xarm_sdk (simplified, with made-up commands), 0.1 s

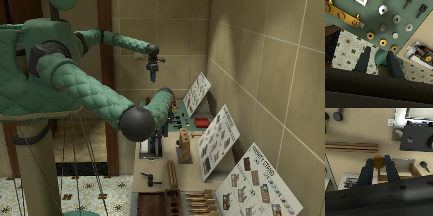R 592 -100 183, 0 0 -100, -28 96 0, 26. L 537 508 311, 0 0 -100, 28 -96 0, 35. Base. Camera 516 -1446 835, 4 93 -35, 100 -4 1
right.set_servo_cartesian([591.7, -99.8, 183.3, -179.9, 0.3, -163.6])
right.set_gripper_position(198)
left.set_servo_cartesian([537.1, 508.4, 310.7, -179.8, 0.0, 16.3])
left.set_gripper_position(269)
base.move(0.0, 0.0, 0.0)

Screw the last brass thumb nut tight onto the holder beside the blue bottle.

right.set_servo_cartesian([569.0, -61.5, 204.0, -180.2, -0.2, -139.6])
right.set_gripper_position(7)
left.set_servo_cartesian([537.1, 508.3, 310.8, -179.8, -0.1, 16.3])
